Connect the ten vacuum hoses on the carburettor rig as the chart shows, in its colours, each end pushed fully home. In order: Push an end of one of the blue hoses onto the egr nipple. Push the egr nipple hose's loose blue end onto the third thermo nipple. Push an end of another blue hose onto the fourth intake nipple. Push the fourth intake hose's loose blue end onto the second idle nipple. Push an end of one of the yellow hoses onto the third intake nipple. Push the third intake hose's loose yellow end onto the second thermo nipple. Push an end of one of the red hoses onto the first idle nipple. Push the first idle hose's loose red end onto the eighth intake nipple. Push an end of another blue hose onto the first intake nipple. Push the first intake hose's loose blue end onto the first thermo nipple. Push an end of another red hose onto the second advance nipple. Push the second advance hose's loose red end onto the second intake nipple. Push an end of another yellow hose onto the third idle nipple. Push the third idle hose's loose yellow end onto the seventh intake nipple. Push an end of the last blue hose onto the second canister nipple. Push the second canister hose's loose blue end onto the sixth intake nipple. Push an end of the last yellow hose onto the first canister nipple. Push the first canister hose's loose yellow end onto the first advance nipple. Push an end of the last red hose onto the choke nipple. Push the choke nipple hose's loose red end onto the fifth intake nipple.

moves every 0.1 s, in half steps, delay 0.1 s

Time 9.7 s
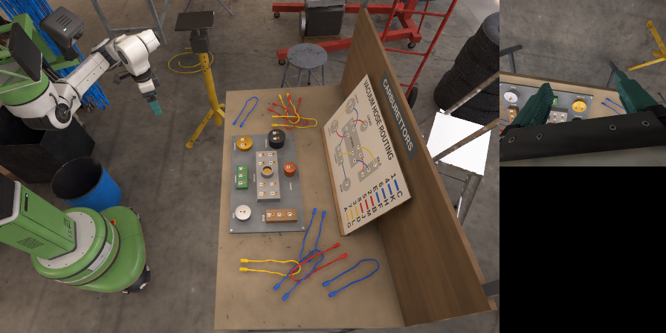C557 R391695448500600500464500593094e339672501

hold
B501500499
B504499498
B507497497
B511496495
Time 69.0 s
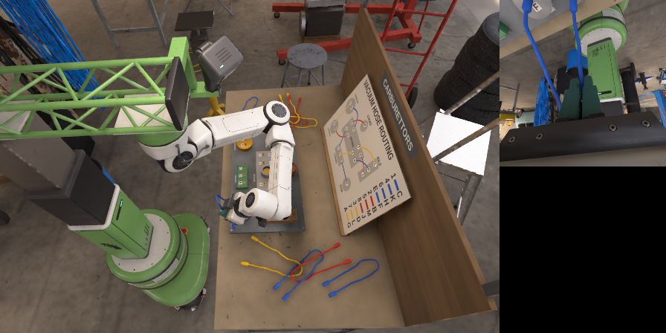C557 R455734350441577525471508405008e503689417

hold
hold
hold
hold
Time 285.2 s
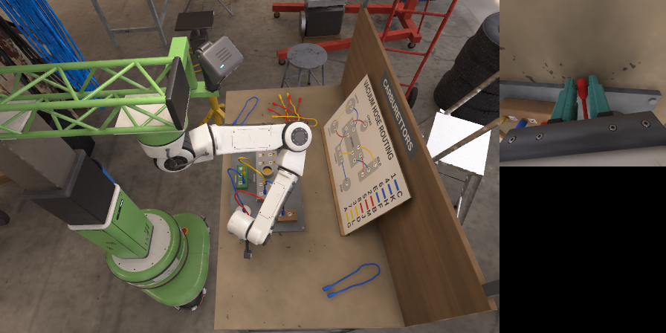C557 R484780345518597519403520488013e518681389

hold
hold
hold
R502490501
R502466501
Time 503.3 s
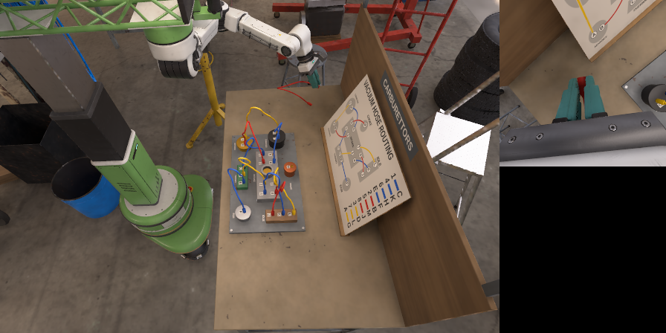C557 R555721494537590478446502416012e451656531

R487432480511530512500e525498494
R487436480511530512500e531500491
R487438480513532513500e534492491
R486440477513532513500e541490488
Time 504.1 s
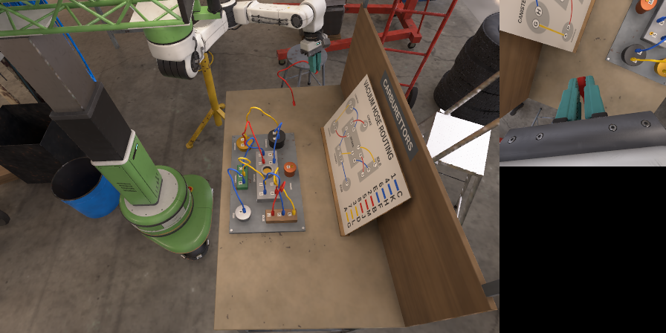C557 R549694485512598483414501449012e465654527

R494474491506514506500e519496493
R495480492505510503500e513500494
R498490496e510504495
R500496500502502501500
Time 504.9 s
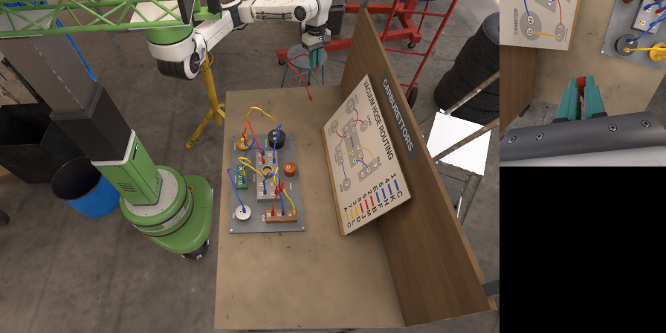C557 R548689484507599486409500458012e468654525

hold
hold
hold
hold
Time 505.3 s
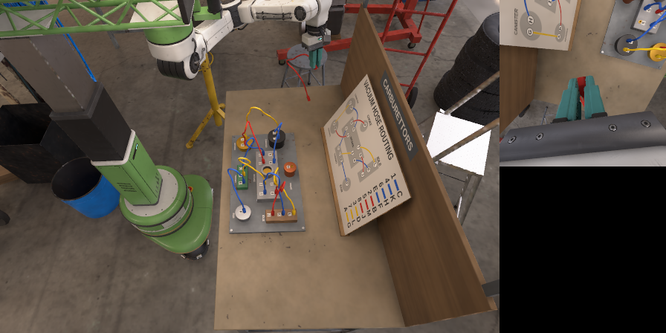C557 R548689484507599486409500458012e468654525

hold
hold
hold
hold
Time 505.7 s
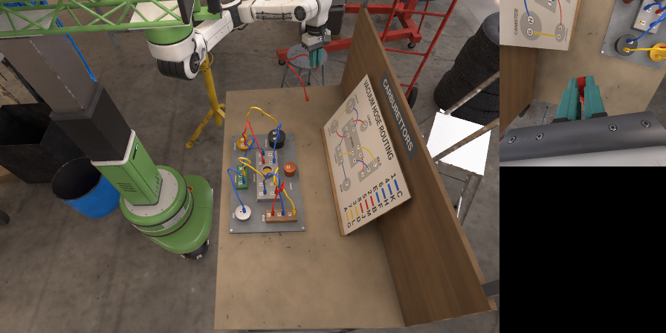C557 R548689484507599486409500457012e468654525

hold
hold
hold
hold
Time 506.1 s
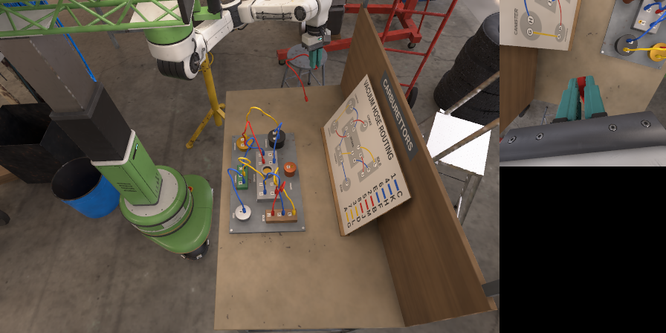C557 R548689484507599486409500457012e468654525

hold
hold
hold
hold
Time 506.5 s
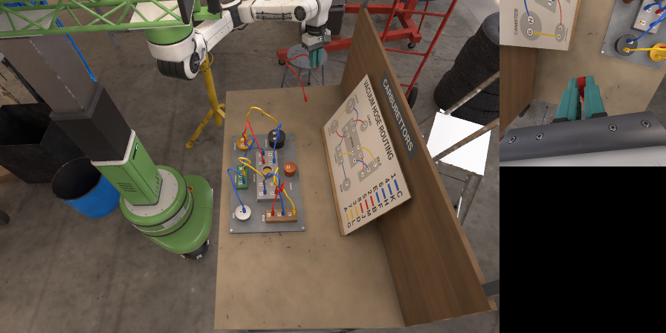C557 R548689484507599486409500457012e468654525

hold
hold
hold
R499512476502504501500
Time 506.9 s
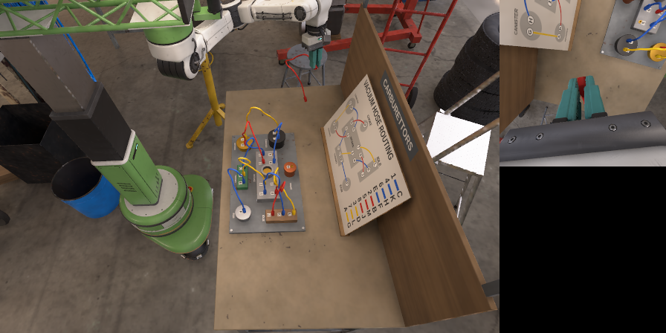C557 R548689484507599486409500457012e468654525

R496524450503508502500e516494493
R497530437506508501500
R496530439506508501500
R496536431508510503500
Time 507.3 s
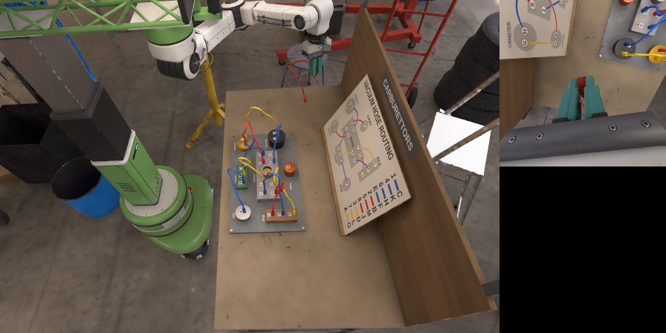C557 R548694474505599489408500462012e473654523

R494540426510510504500e540496478
R494542423510508504500e545492474
R493542428511506505500e549504467
R491544431513502506500e553510460
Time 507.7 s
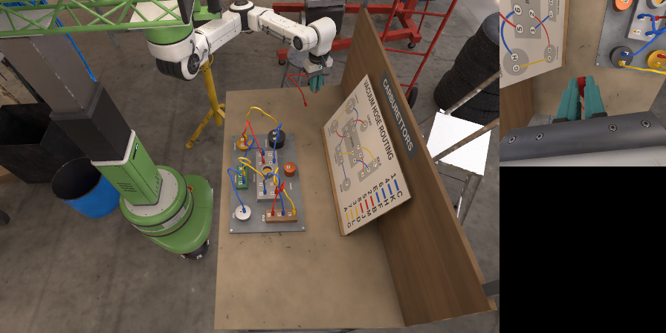C557 R547701460502600494405500467012e480654519

R490546433515498507500
R488546436518494509500
R487548438520492510500
R487548442522490509500e561488439
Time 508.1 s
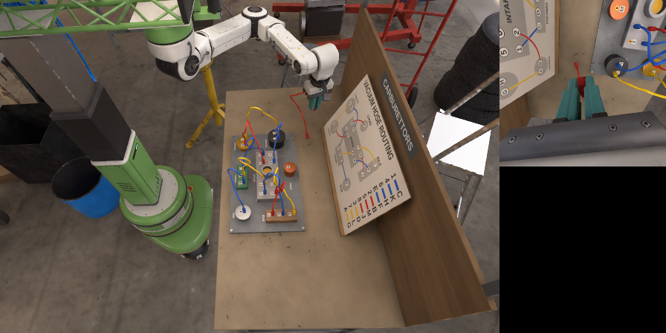C557 R544711446497600505406499467012e492656509

R484550446524486510500e564478431
R482548449524484510500e560484427
R481548451524484510500e557486420
R479548454526484511500e553494415
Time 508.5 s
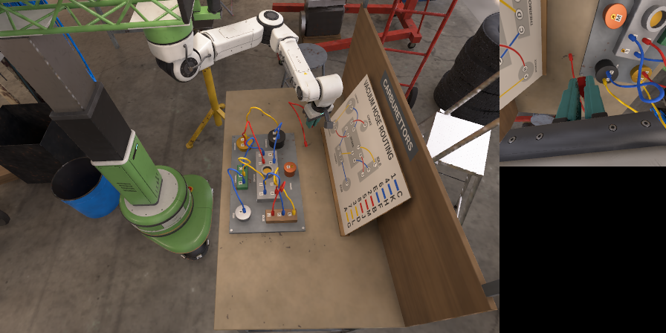C557 R541722434488597522409498458012e505653495

R477548457527484514500e548492415
R474548463525484516500e542494413
R473544467524484518500e534510411
R470544472526484519500e529514408
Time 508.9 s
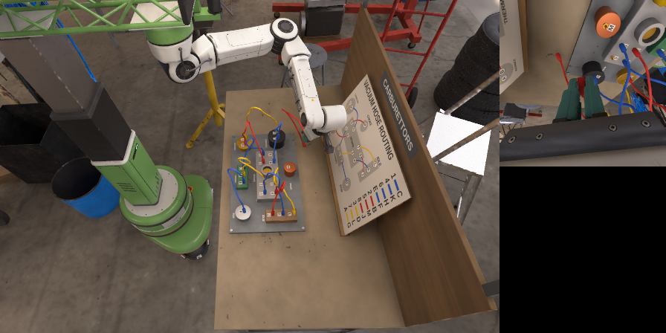C557 R536732425475589537415499447012e515652476

R468546475528484520500e523518411
R471544479526484519500e515530420
R471544482523486519500e508534423
R475544484520488517500e504530425
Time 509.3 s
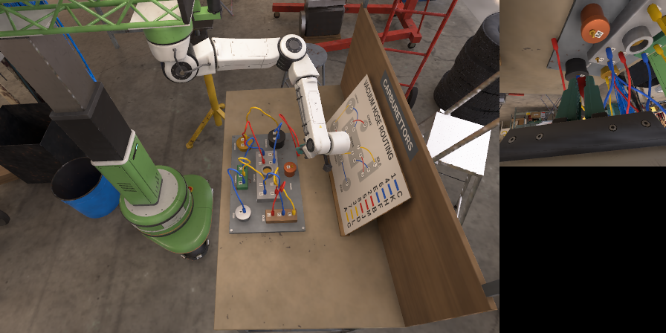C557 R530742420458576550423499437012e520656458

R479544485518490513500e499534433
R483542489514492508500
R486536492509494508500
R492530495506496506500
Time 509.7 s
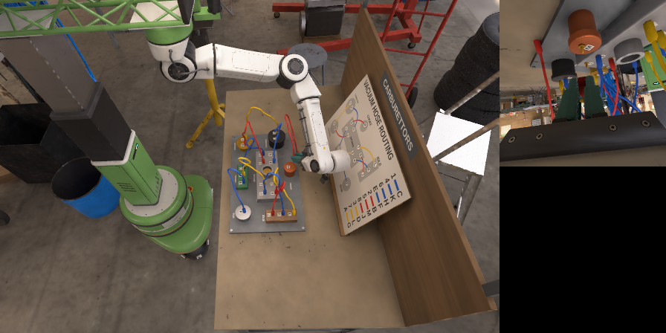C557 R526752417447564555428500431012e520664444

R495526497505498503500
R498520499
R498514499
hold
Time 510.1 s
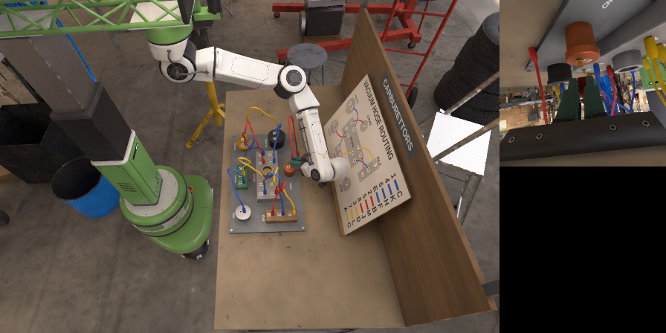C557 R524757416444560556429500429012e518670439

R500502500
hold
hold
hold
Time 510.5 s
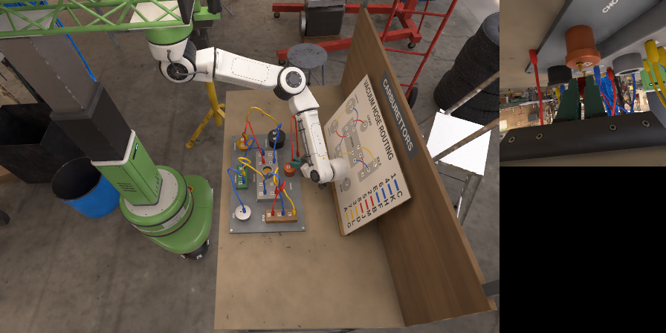C557 R524758416444561556429500429012e518670439

R501504498502498504500
R503510499506498506500
R501514498506500506500
R500512500
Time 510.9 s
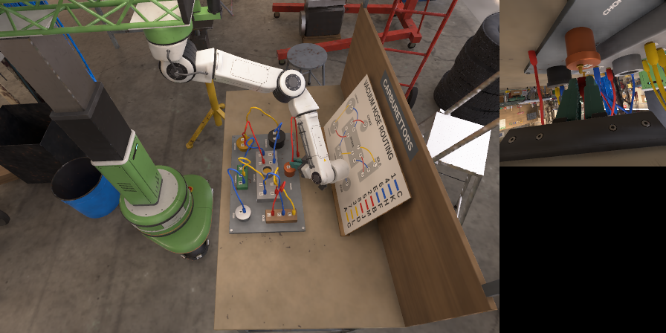C557 R525759416442558557430500429012e517672436

R500512500
R500510500
R501506498
hold
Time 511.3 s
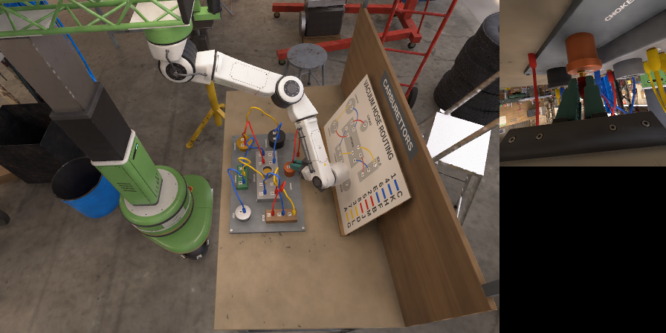C557 R524762416441556558430500429012e516675433

hold
R501506498
R501510498
R501514498
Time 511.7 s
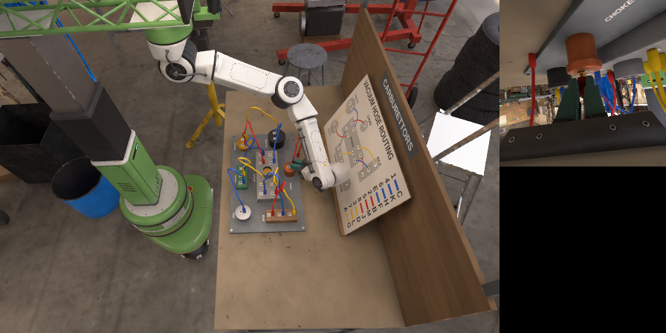C557 R524762416441556558430500429012e516675433

R501520498
R501524498
R501526498
R501522498
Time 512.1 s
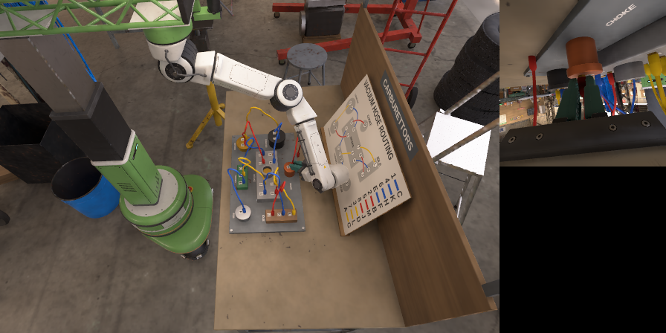C557 R524763416440555559430500429012e515677431

R501520498
R501510498
R501500498
R501498498
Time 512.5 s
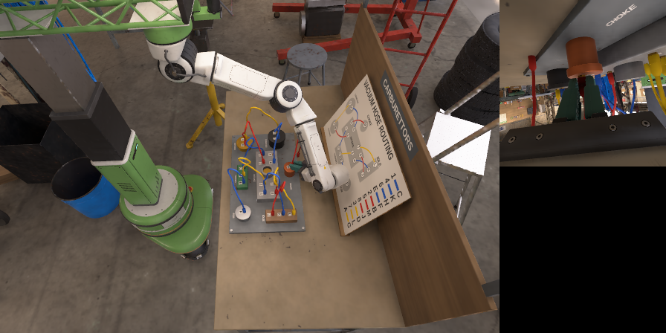C557 R524763416440554559430500429012e515677431

hold
hold
hold
hold
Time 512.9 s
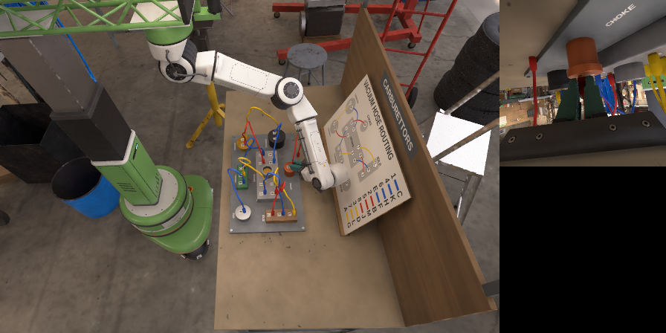C557 R524763416441556558430500429012e516676433

R501496498
R500496500500500500514
hold
hold
hold
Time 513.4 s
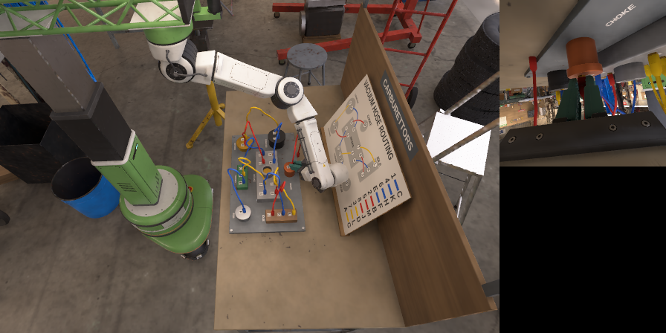C557 R524763416441557558430500429012e516676433

hold
hold
R501500498
R510500487497498498500
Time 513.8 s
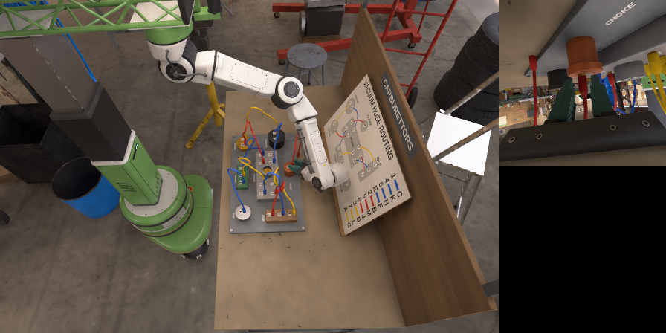C557 R525763416441557558430500429026e516675433

R518500478493496496500
R524500480493496493500
R524502489493498493500
R525504497491498492500
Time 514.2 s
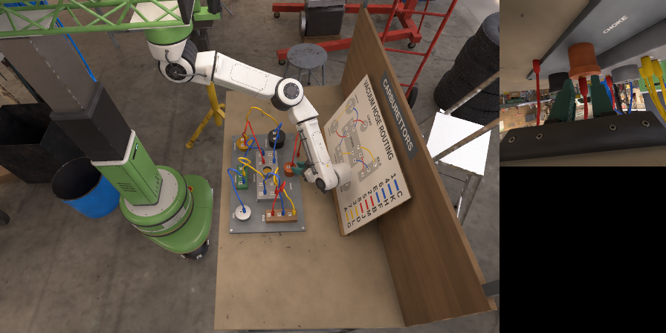C557 R529763412442561554431499427026e516675431

R527504505489496491500
R526506519487496490500
R523508528489496488500
R520512540490496489500
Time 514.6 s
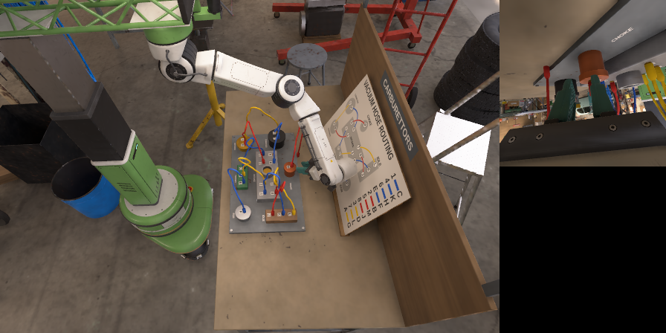C557 R533764414445568548433498426026e517674435

R514514549489496491500
R511516554489496491500
R508514555489496491500
R505514548493498493500
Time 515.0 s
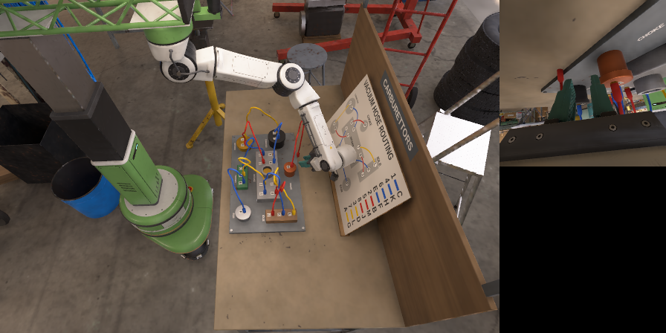C557 R537767424448575541435497424026e517672447

R502512542494498494500
R500510533493498496500
R501508529495498497500
R499506521497498498500
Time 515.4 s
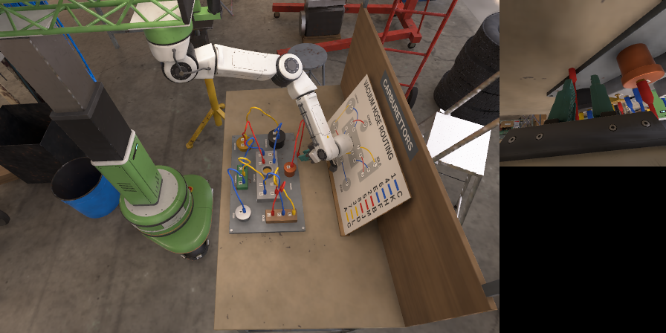C557 R538770433451579536436496423026e516670458

R499504513
R500502507
hold
hold
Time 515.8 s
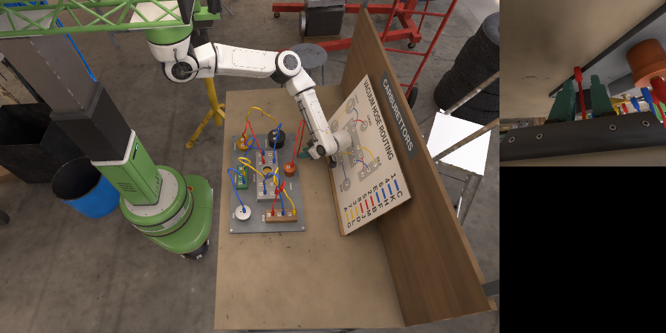C557 R538771436452580535436495423026e516670461

hold
R494508510501494498494
R489518521504486498500
R484524525505484496500
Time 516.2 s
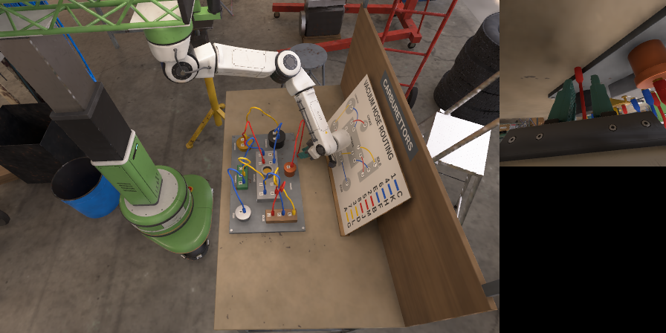C557 R537772437451581534439496421026e515671462

R486526519504486498500
R489524514503492499500
R492522509501496498500
R493514503
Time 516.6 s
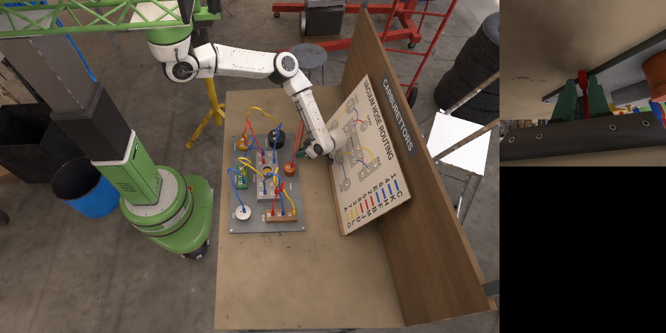C557 R534777441449580532446499416020e514674464

R497504501500500500500
hold
R498500499500500500480
hold
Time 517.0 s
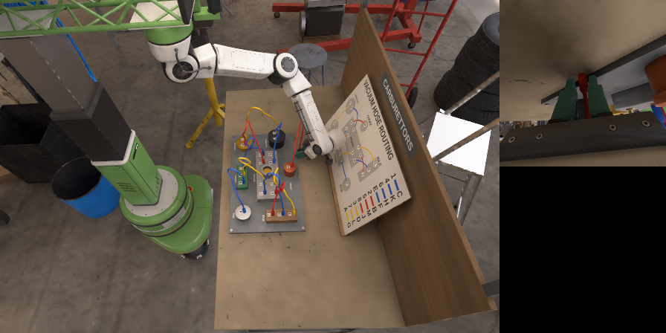C557 R534778441450580531446499416020e513675464

hold
hold
R500500500
hold
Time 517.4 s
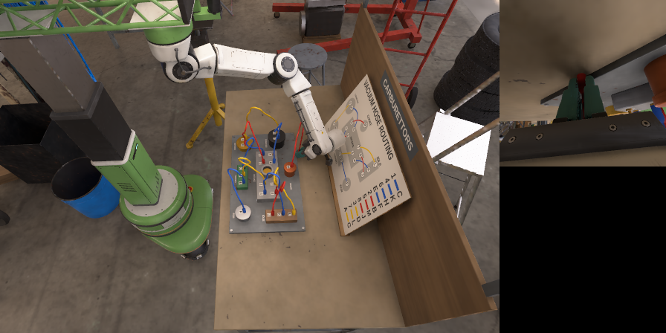C557 R534779441450581531446499416011e513675464

R500492500
R500476500500496500500
R497464501502492501500
R493462500502488501500
R487460499500484500500
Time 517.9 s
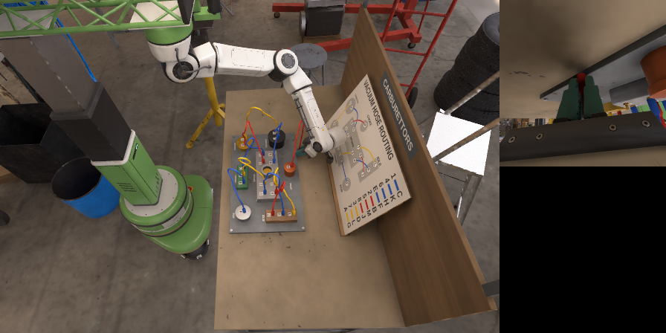C557 R534774441449580530448499414011e514672466

R482456498500480500500
R478454498502476501500
R470458495502472501500
R461464495500468500500
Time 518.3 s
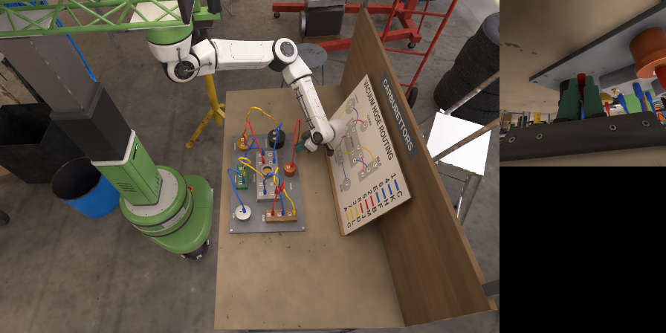C557 R530766441445580524461500408011e513665474

R455470493500466500500e477484556
R453476492499466502500
R450482490499466502500
R449488492500468500500
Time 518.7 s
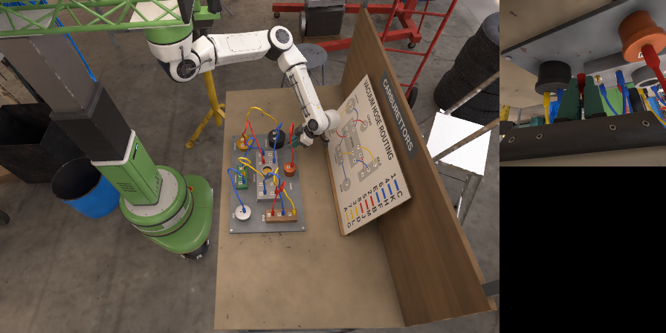C557 R521759440441580510484500401011e509661485

R450496490500470500500
R454502490500474500500
R460506492500480500500
R468508494500486500500
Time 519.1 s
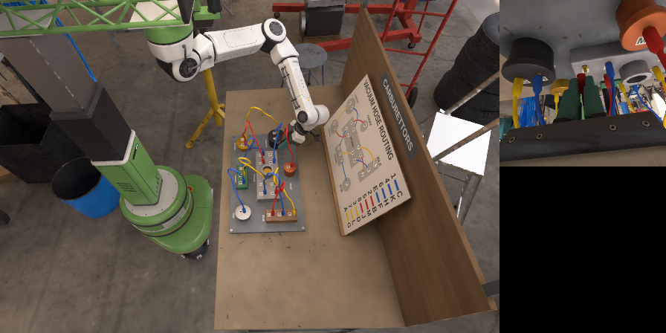C557 R511758438440580497506500400011e504660494

R475508494499490502500
R482506496499494502500
R489508498500496500500
R496506500
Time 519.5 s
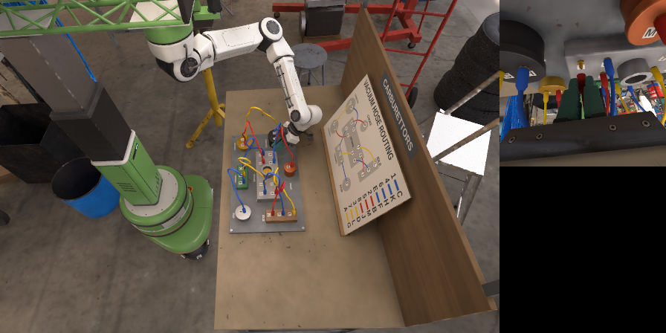C557 R505760437440580492514500401011e501661497

hold
R498500499
hold
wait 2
R497508501501500491500
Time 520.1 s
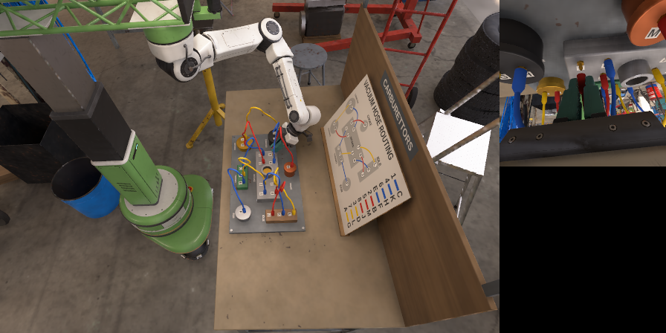C557 R505761436441580492514500401011e501661498

R496514500502500482500
R497516498
R498514499
R500512500
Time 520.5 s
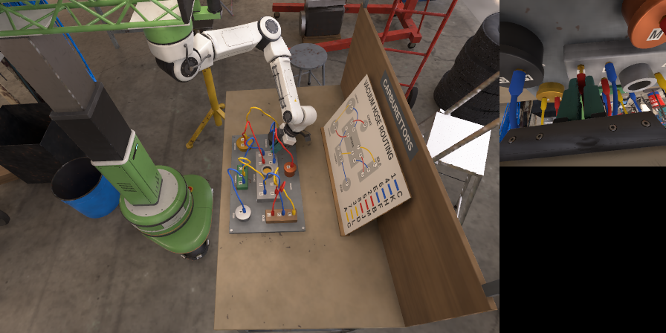C557 R504763436447584492514500401011e500661499

R500510500
hold
hold
R498506499499500497500
